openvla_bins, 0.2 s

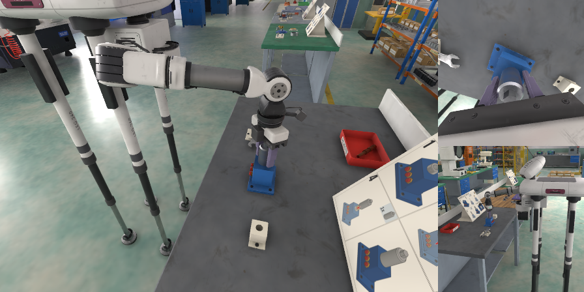R 136 33 647, 3 79 61, 38 56 -74, 49. Base. Camera 520, -3 -79 -61

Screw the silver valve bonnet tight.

128 128 128 127 111 115 113 128 128 128
